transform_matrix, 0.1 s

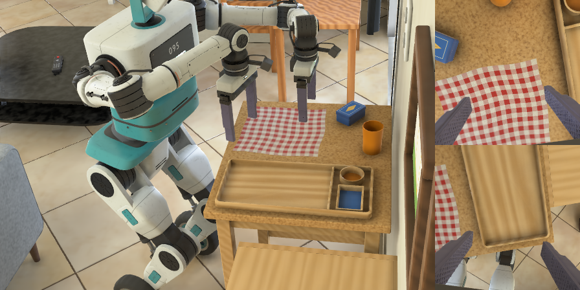R 419 -93 205, 0 0 -100, 2 -100 0, 108. L 485 168 128, 0 0 -100, 25 -97 0, 115. Base. Camera 1181 -1228 1125, -49 65 -58, 84 54 -10
right matrix: 1.000 0.020 0.000 0.419 0.020 -1.000 0.001 -0.093 0.000 -0.001 -1.000 0.205; gripper: 0.108
left matrix: 0.969 0.247 0.002 0.485 0.247 -0.969 0.001 0.168 0.002 -0.001 -1.000 0.128; gripper: 0.115
base: 0.000 0.000 0.000

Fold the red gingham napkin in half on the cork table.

right matrix: 0.997 0.073 0.000 0.399 0.073 -0.997 0.001 -0.064 0.000 -0.001 -1.000 0.182; gripper: 0.092
left matrix: 0.967 0.255 0.001 0.489 0.255 -0.967 0.000 0.162 0.001 0.000 -1.000 0.114; gripper: 0.091
